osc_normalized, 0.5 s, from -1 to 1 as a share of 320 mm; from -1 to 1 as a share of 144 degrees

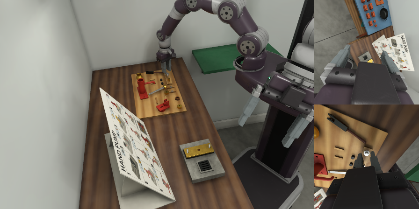R 173 -630 55, 0 0 -100, -100 0 0, 24. L 517 141 403, 51 -5 -86, 42 -86 30, 94. Base. Camera 909 292 815, -43 -62 -66, -78 63 -8

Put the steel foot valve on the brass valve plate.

[0.002, 0.002, -0.052, 0.000, 0.000, 0.000, 0.48, 0.000, 0.000, 0.000, 0.000, 0.000, 0.000, -1.00, 0.000, 0.000, 0.000]
